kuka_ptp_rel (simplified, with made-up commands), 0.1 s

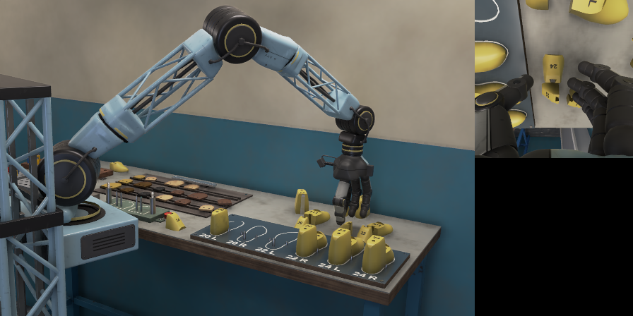R joints 33 45 20 83 -16 56 -25, 784 -270 71, 0 1 -100, 96 26 1, 58, tips 0 -47 176, 30 47 178, 0 34 179, -30 48 178. Torso joints 454. Base. Camera -521 -1236 594, 65 72 -23, 75 -66 3

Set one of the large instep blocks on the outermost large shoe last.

PTP_REL {A1 -0.31, A2 0.30, A3 -0.38, A4 0.51, A5 -0.45, A6 -1.16, A7 0.30}
GRIP(58.0)
SET_thumb({thumb_x 0.0, thumb_y 1.6, thumb_z 0.0})
SET_index({index_x 0.0, index_y -2.4, index_z 0.4})
SET_middle({middle_x 0.0, middle_y 3.5, middle_z 0.1})
SET_ring({ring_x 0.0, ring_y -1.9, ring_z 0.0})
